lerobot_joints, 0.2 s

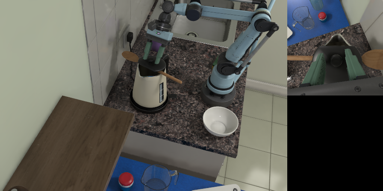R joints -21 -17 93 33 82 98, 246 217 1170, -6 56 -83, 99 16 4, 42. Camera -272 1079 2065, 36 -56 -75, -82 -57 4
{"j1.pos": -20.7, "j2.pos": -17.3, "j3.pos": 92.7, "j4.pos": 33.1, "j5.pos": 81.6, "j6.pos": 98.3, "grip.pos": 45}

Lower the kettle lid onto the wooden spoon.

{"j1.pos": -20.5, "j2.pos": -17.3, "j3.pos": 92.8, "j4.pos": 33.3, "j5.pos": 81.7, "j6.pos": 98.2, "grip.pos": 45}
